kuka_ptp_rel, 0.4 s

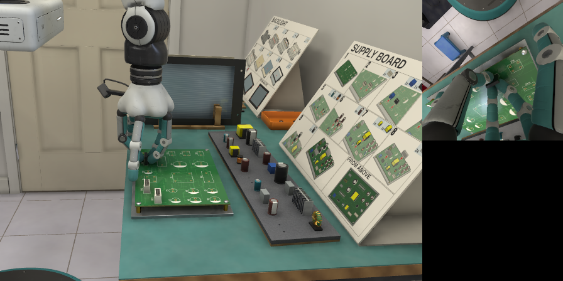R joints 26 34 136 0 9 -30, 380 -154 40, 1 -1 -100, 100 5 1, 9, tips 0 -11 146, 90 -29 144, 7 10 147, -8 10 147, -91 -29 144. Torso joints 746. Base. Camera 366 -926 376, 17 92 -36, 99 -16 7

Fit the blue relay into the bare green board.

PTP_REL {A1 0.04, A2 -0.81, A3 0.14, A4 -0.01, A5 0.66, A6 -0.04}
GRIP(16.7)
SET_thumb({thumb_x 0.0, thumb_y -3.5, thumb_z 0.4})
SET_index({index_x 12.6, index_y -3.8, index_z -7.8})
SET_middle({middle_x 1.5, middle_y 2.6, middle_z -0.1})
SET_ring({ring_x -1.6, ring_y 2.7, ring_z -0.1})
SET_little({little_x -12.6, little_y -3.8, little_z -7.8})
